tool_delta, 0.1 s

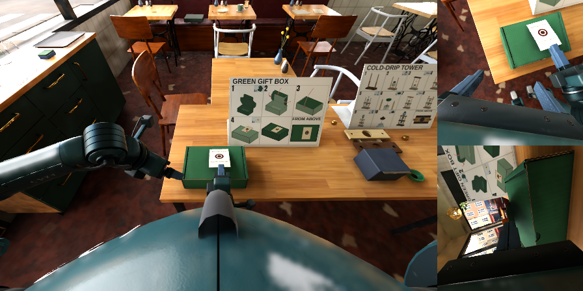R 9 505 320, -1 25 97, 0 97 -25, 0. L -161 423 273, 19 92 35, 87 1 -49, 108. Base. Head 0 50. Camera 618, 0 77 64, 100 0 0

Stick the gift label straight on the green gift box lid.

R500513499500500500501 L500500500 B500500500
